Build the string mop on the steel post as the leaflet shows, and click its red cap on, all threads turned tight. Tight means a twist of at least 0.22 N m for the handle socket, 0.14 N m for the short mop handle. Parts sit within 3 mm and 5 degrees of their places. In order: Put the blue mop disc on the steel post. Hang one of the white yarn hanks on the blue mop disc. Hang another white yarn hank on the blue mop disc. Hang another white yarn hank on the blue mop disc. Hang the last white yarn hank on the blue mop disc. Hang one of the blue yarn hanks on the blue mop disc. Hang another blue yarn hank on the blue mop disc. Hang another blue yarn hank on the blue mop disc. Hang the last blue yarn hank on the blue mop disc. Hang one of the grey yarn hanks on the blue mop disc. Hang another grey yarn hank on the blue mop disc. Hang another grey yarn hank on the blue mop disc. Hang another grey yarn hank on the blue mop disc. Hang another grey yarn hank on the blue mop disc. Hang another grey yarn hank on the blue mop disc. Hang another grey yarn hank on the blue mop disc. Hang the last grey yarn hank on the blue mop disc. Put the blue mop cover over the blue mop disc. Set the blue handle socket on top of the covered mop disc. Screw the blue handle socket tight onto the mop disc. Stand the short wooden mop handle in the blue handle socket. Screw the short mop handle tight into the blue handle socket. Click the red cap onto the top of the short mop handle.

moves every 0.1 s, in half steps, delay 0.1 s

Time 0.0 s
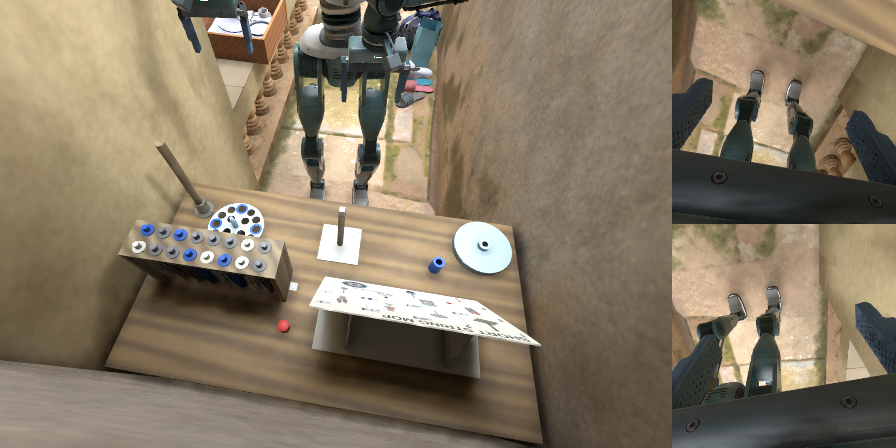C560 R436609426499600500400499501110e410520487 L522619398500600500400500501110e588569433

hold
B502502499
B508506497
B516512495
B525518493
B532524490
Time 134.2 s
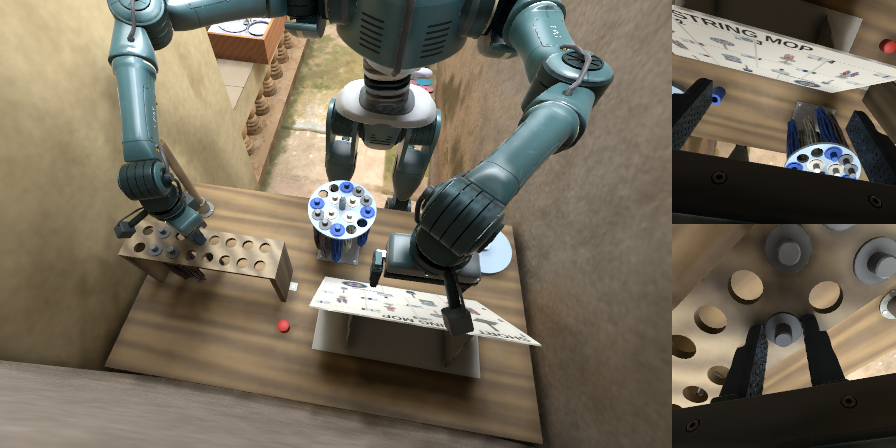C560 R422659329500600500419500558029e415577398 L532619288500600500401500514110e582571344

hold
hold
hold
hold
hold
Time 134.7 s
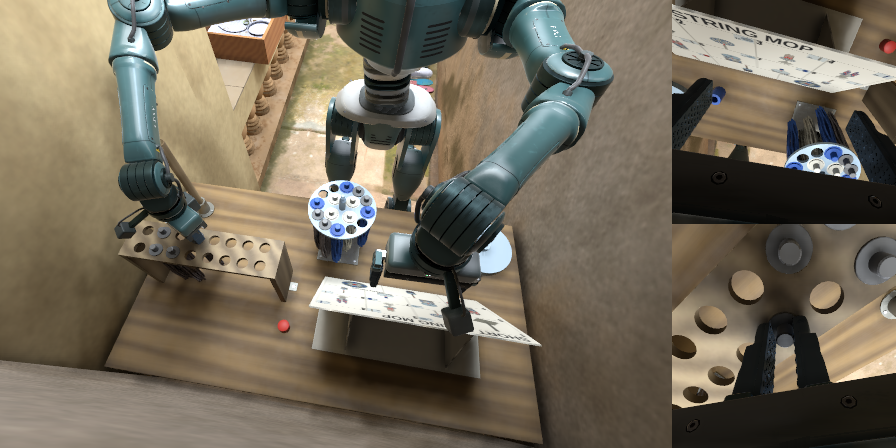C560 R422660329500600500419500559016e415577398 L532619288500600500401500514110e582571344

hold
R500490500
R500472500e499482506
R500444500
R500420500
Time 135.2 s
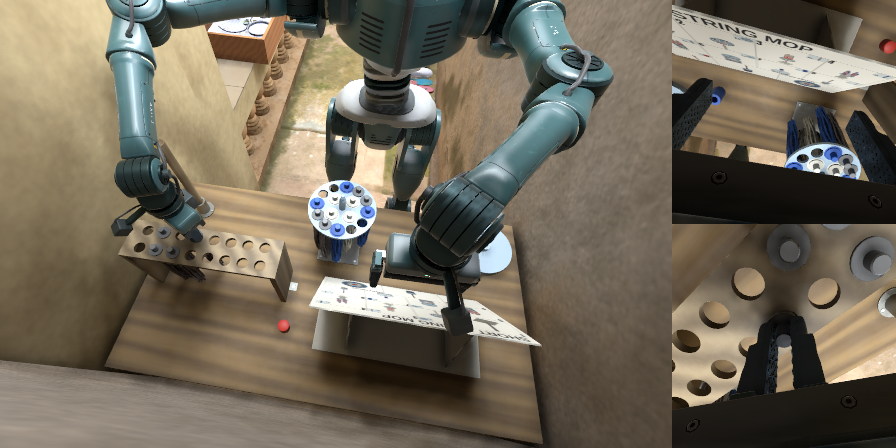C560 R422656329500600500419500558012e414575398 L532619288500600500401500514110e582571344

R500402500
R500394500
R502392499
R500392500e504462509
R500392500e507458507
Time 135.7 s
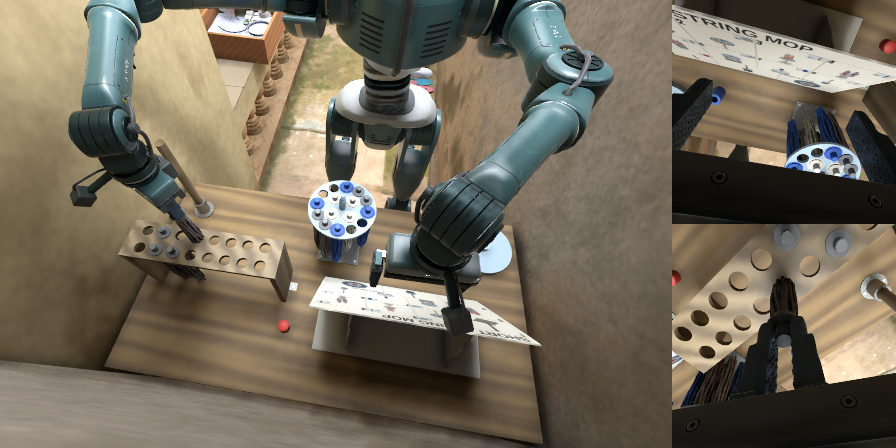C560 R422630329500600500419500559012e413567403 L532619288500600500401500514110e582571344

R502392499500498500500e509460503
R516404499500496500500e512464500
R540422503500492500500
R568448506500488500500
R591474508500484500500
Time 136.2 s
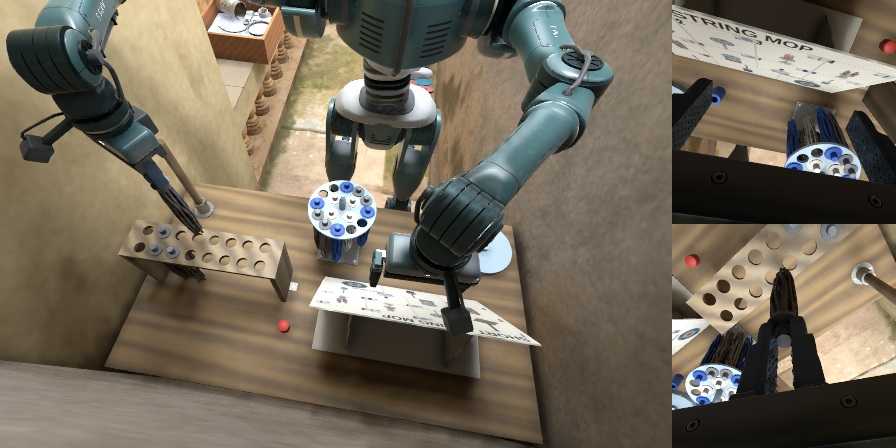C560 R427605329500600500417500555012e416557404 L532619288500600500401500514110e582571344

R604492510500480500500
R607498512502480499500
R607500512502480499500e523480476
R607500512502480499500e528478473
R607498512500480500500e530482469
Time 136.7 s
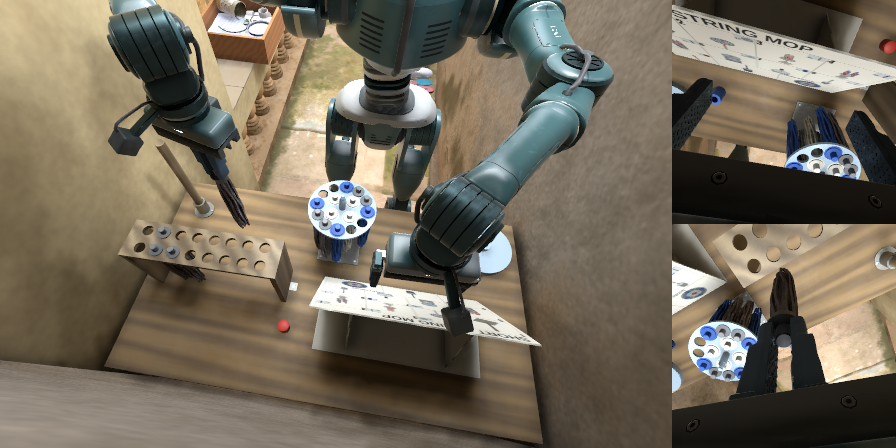C560 R454603332500600500408500540012e420553399 L532619288500600500401500514110e581571344

R608498509499480498500e535482466
R606498510499480498500
R606498510500480500500
R607498512502480499500
R609500511502480499500e556482457
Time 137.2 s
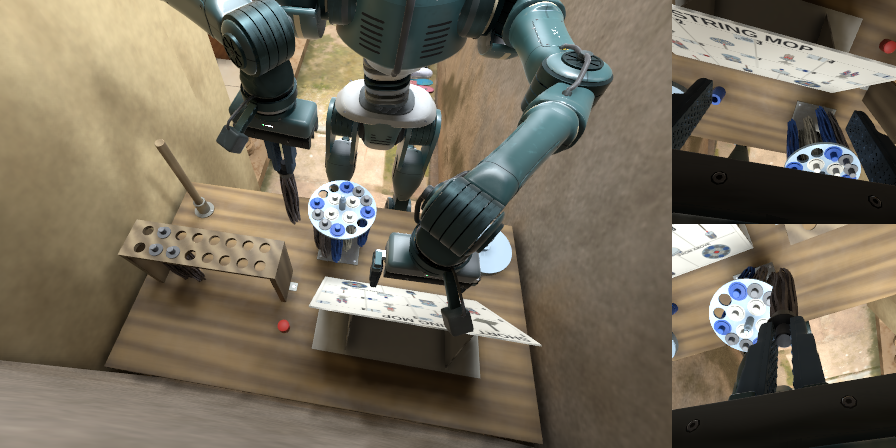C560 R480603334500600500403500525012e430548390 L532619288500600500401500514110e581571344

R606500510499480498500e560482459
R606498510499480498500e565484461
R602502511499482498500e566490462
R592512510500484500500e563496465
R569522508500488500500e548504471
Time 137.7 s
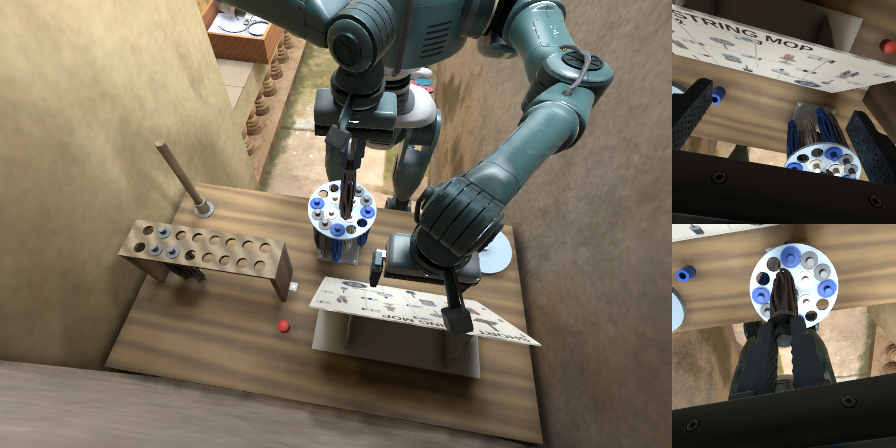C560 R510603337500600500400500506012e446544379 L532619288500600500401500514110e581571344

R540532503e528510480
R515528502499498498500
R503514501
R500504500
hold
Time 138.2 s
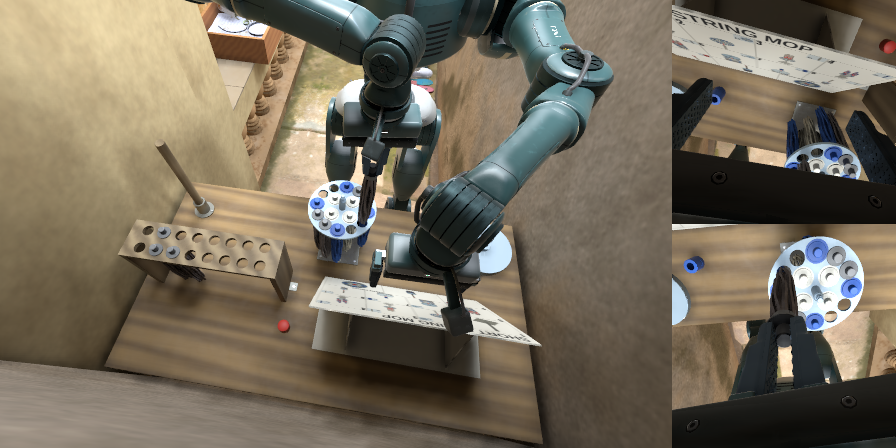C560 R518609338500600500400500501012e452546374 L532619288500600500401500514110e581571344

hold
hold
R499514498
R499532498
R498550501
R498562501
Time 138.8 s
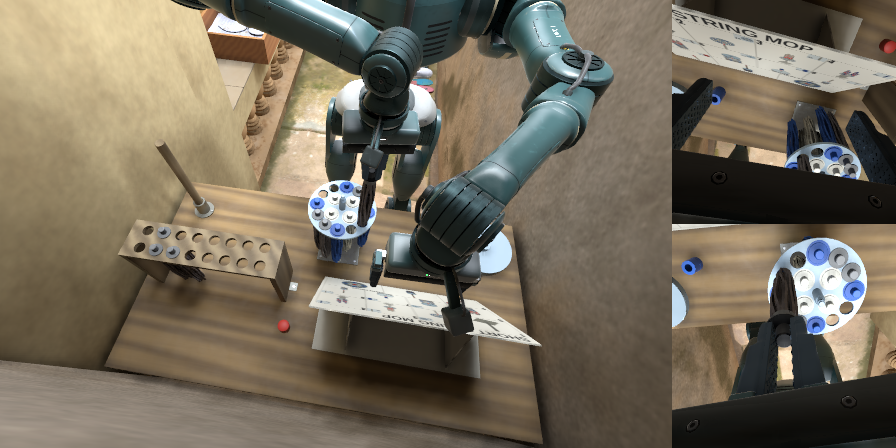C560 R518613337500600500400500501012e452547373 L532619288500600500401500514110e582571344

R500578500
R500588500e505536482
R501596502e510538482
R501596502500500500500e510540482
R501592502e510544482
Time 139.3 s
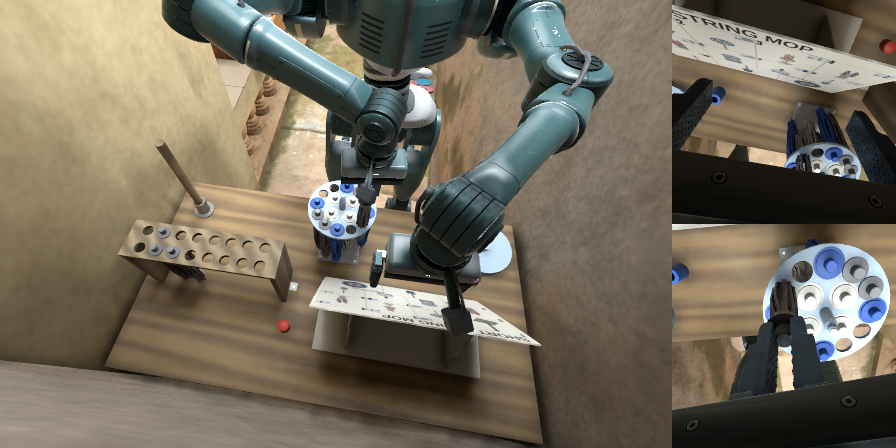C560 R518635338500600500400500501012e453556369 L532619288500600500401500514110e582571344

R500580500e509540485
R500562500
R500542500
R500520500
R500506500
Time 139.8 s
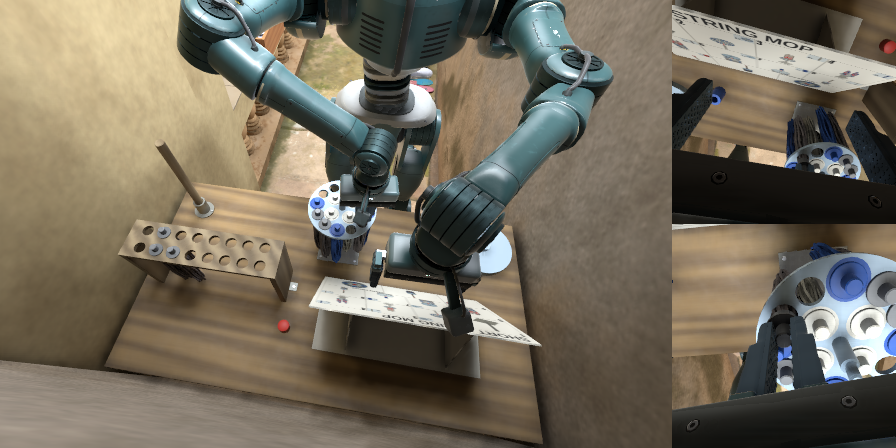C560 R518652338500600500400500501012e455565366 L532619288500600500401500514110e581571344

hold
hold
R501508502
R501518502
R500524500
R500520500
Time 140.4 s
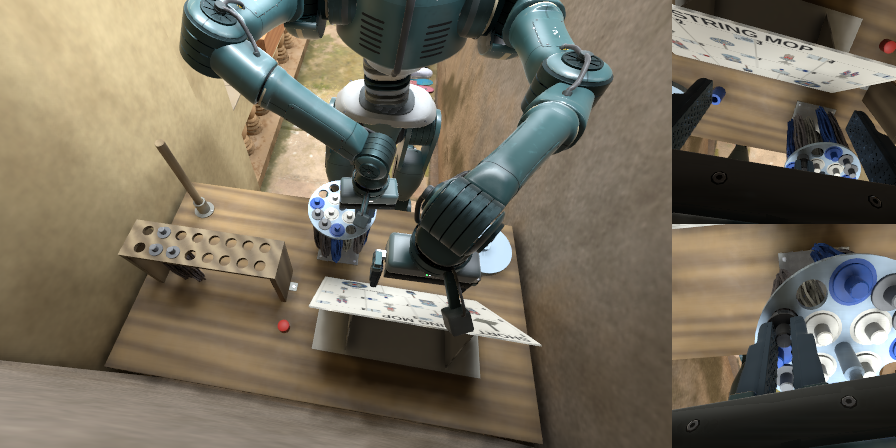C560 R518654338500600500400500501012e456567365 L532619288500600500401500514110e581571344

R500512500
hold
hold
hold
R500500500500500500510
R500500500500500500508
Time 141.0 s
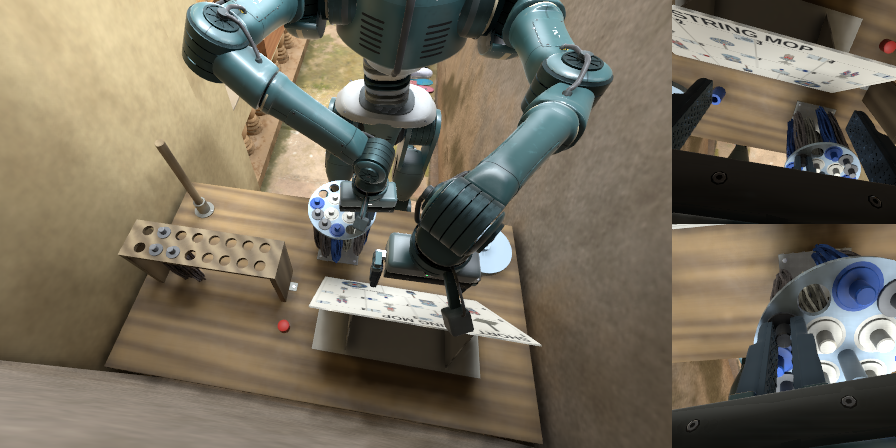C560 R518657338500600500400500501012e456569365 L532619288500600500401500514110e581571344

hold
hold
R498488501
R497468499
R483458496500502500509
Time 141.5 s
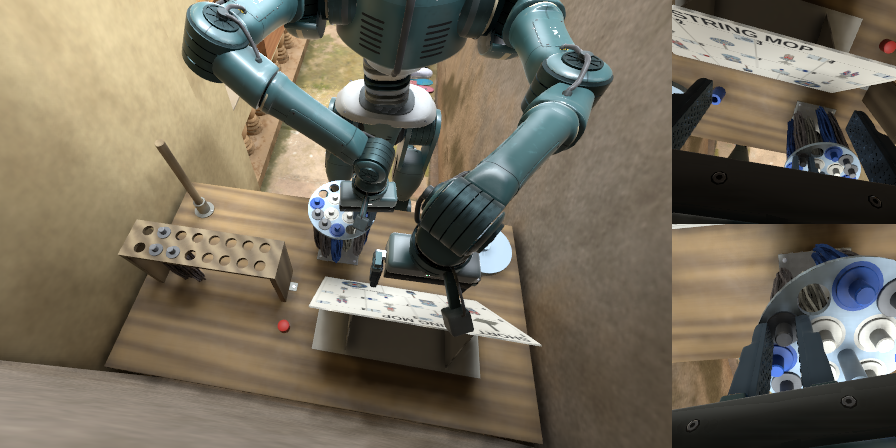C560 R518656338500600500400500501020e456568365 L532619288500600500401500514110e581571344

R460460493500506500500
R430474488500512500500
R405490482500516500500e434488535
R391502482500518500500e430496540
R387504480500518500500e433500543
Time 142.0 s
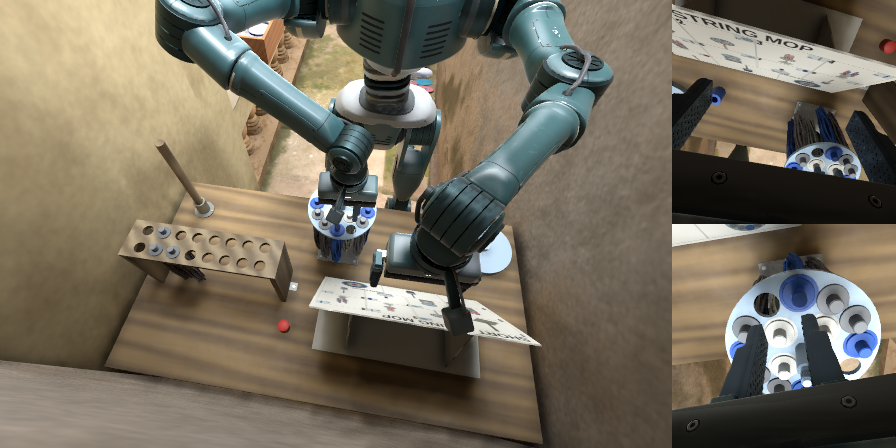C560 R507648336500600500400500507029e445564371 L532619288500600500401500514110e582571344

R387504480500518500500
R387504480501518502500
R387502480501518502500
R387504480500520500500
R387504480500520500500
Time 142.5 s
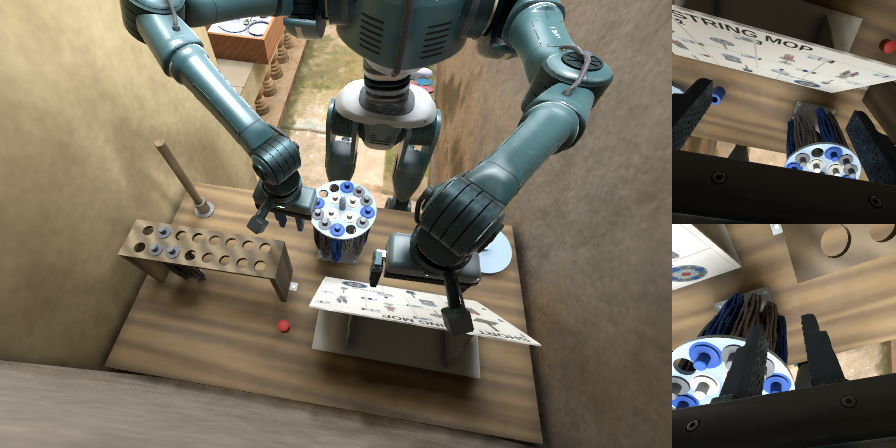C560 R475649331500600500403500525029e429565382 L532619288500600500401500514110e581571344

R387504480500518500500e468508532
R390504480501518502500
R390502480500518500500
R387504480500518500500
R386504478498518501500
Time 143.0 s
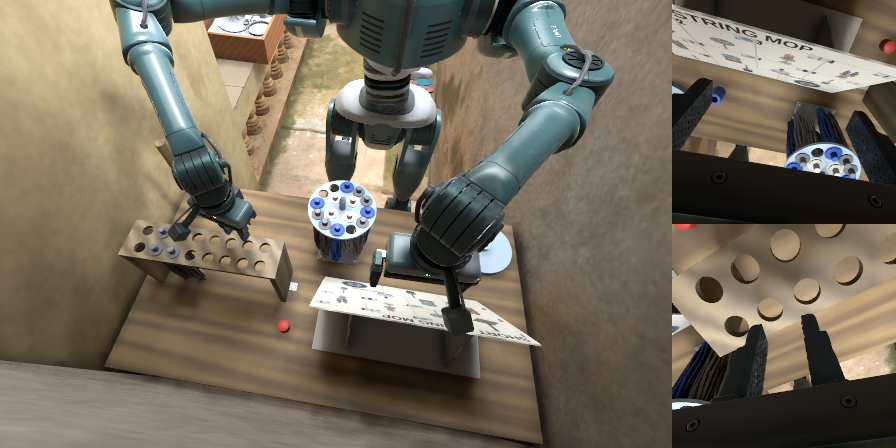C560 R445650326501600500409501541029e420569391 L532619288500600500401500514110e582571344

R389504479499518503500
R390502480499518503500
R403510482500518500500
R422524486500514500500
R451536491500508500500
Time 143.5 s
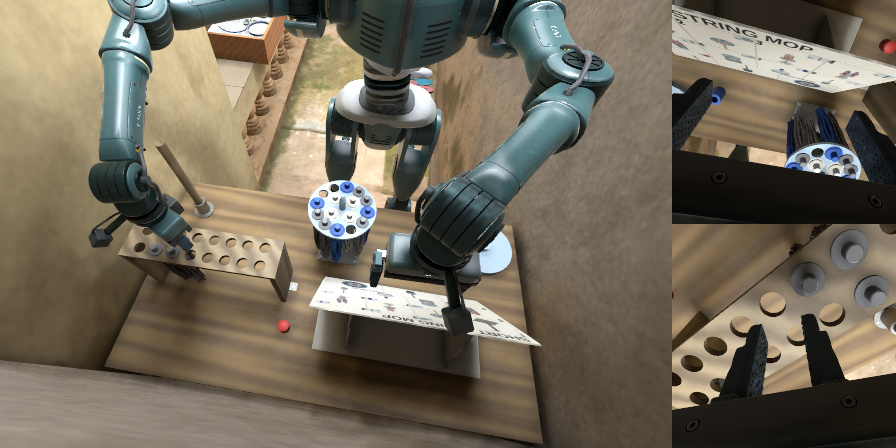C560 R417651321501600500417500555029e418574392 L532619288500600500401500514110e582571344

R478540495
R494534499
R500518500
hold
hold
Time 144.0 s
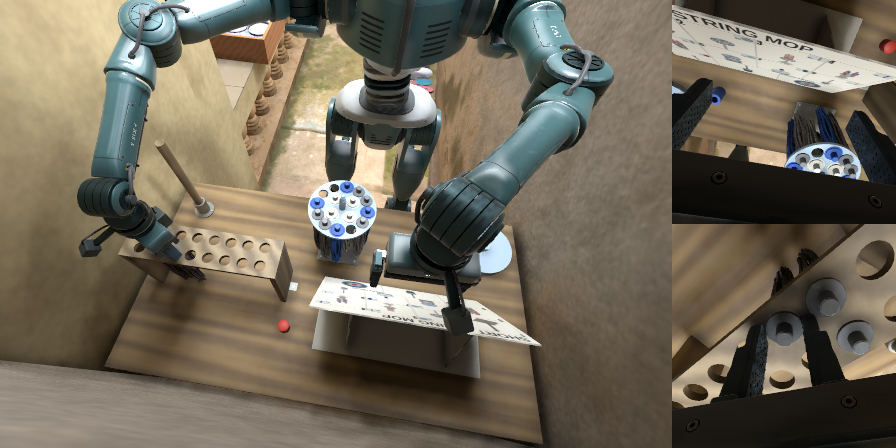C560 R410659320501600500419500558029e420580390 L532619288500600500401500514110e582571344

hold
hold
R501500502500500500471
hold
hold
hold
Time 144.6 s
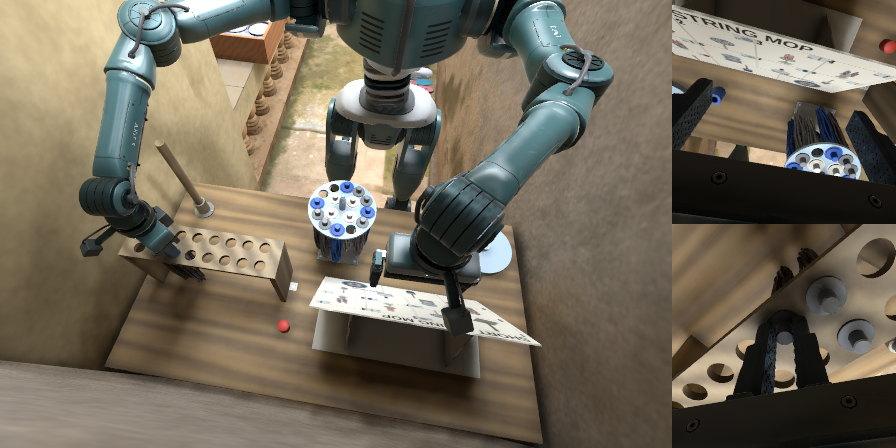C560 R410659320501600500419500558013e420579390 L532619288500600500401500514110e582571344

hold
hold
R500496500
R500478500
R500456500
R499426498
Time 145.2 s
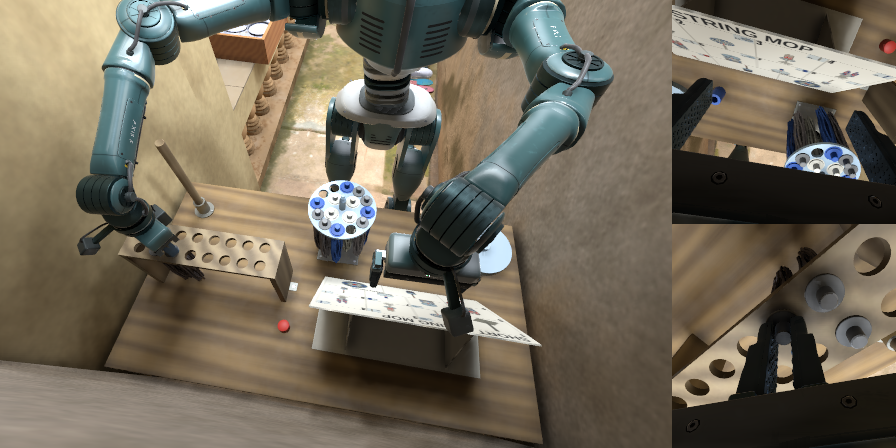C560 R410656320501600500419500558012e419579390 L532619288500600500401500514110e582571344

R500404500
R500390500
R500388500
R499388498
R500388500
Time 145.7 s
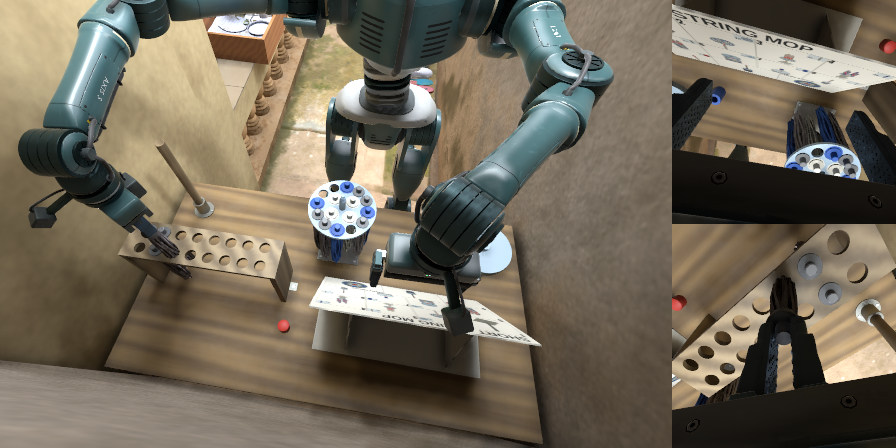C560 R410633320501600500419501558012e418569394 L532619288500600500401500514110e582571344

R506390501
R512394504500496500500
R537418517501492502500e504460517
R564446530501486502500e493466530
R585474540500482500500
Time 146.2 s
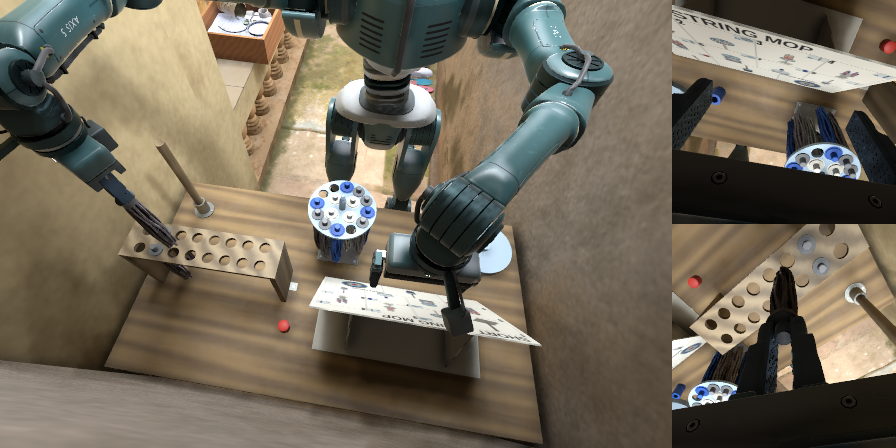C560 R415605322500600500417500555012e420559396 L532619288500600500401500514110e582571344

R596492546502480499500
R602500548502478499500
R604500547502478499500
R605500549501478497500e497490514
R605502549501478497500e503484508
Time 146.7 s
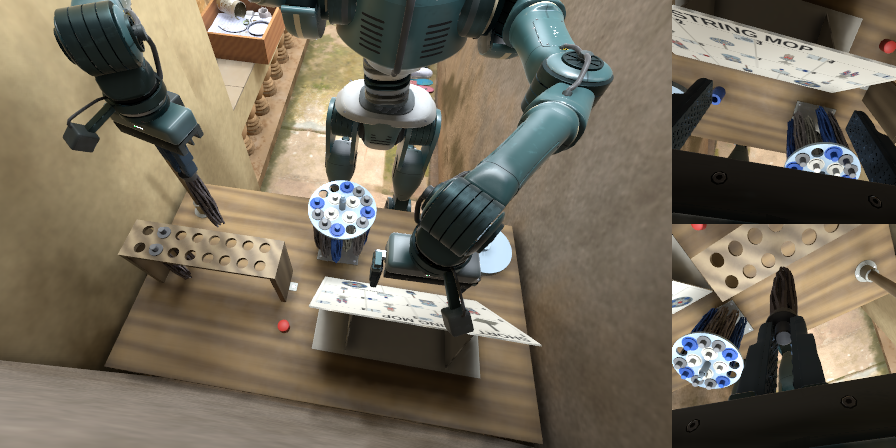C560 R441603334499600500408499539012e416556404 L532619288500600500401500514110e581571344

R604502547501478497500
R604500547502478499500
R604500547500478500500
R604500547500478500500
R604500547501478497500e525476477
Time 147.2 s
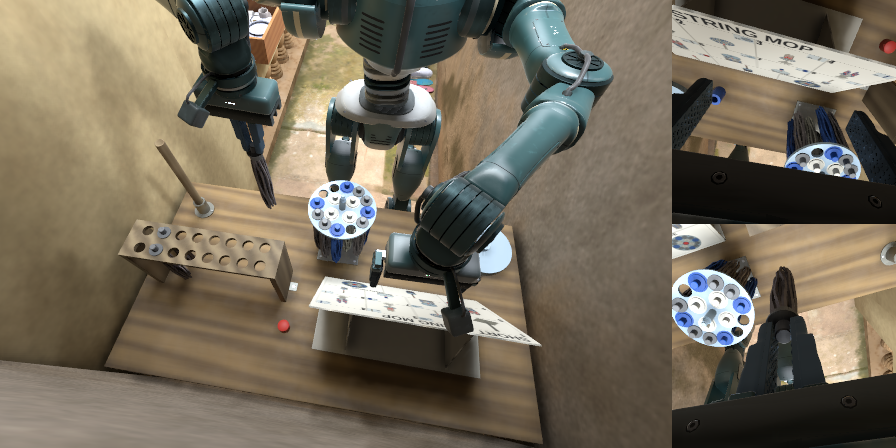C560 R465603345499600500402499522012e418552403 L532619288500600500401500514110e581571344

R603502546501480497500
R596508543502480499500
R584516539502482499500
R557528525
R529534515499496498500
